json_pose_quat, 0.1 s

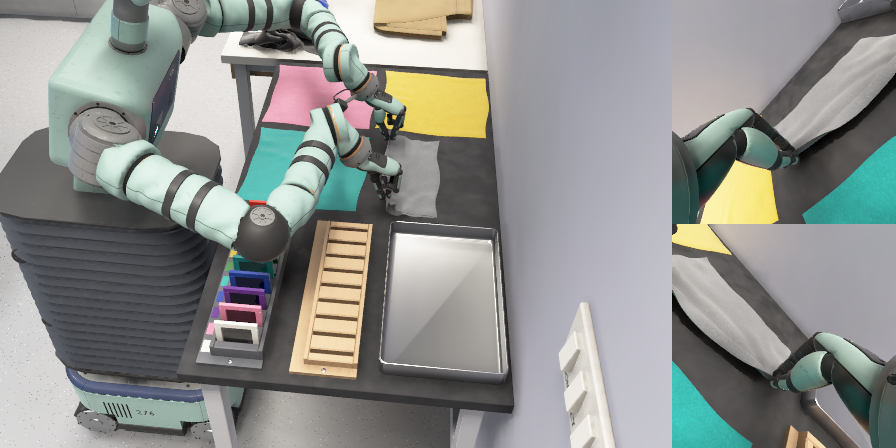R 586 -55 36, 9 0 -100, 100 0 9, 0, tips 12 31 106, 14 42 105, 6 38 53. L 586 141 35, 9 0 -100, -100 0 -9, 0, tips 12 -30 106, 14 -42 105, 6 -38 53. Base. Camera 597 -1111 973, -8 71 -70, 99 10 0
{"right": {"position": [0.586, -0.055, 0.036], "rotation": [0.032, 0.707, 0.705, 0.031], "gripper": 0.000, "thumb": [0.012, 0.031, 0.106], "index": [0.014, 0.042, 0.105], "middle": [0.006, 0.038, 0.053]}, "left": {"position": [0.586, 0.141, 0.035], "rotation": [0.030, -0.706, 0.707, -0.032], "gripper": 0.000, "thumb": [0.012, -0.030, 0.106], "index": [0.014, -0.042, 0.105], "middle": [0.006, -0.038, 0.053]}, "base": [0.000, 0.000, 0.000]}

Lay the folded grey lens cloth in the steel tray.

{"right": {"position": [0.587, -0.054, 0.046], "rotation": [0.032, 0.707, 0.705, 0.030], "thumb": [0.014, 0.048, 0.100], "index": [0.016, 0.030, 0.100]}, "left": {"position": [0.588, 0.140, 0.046], "rotation": [0.029, -0.706, 0.707, -0.032], "thumb": [0.013, -0.045, 0.101], "index": [0.016, -0.030, 0.100]}}
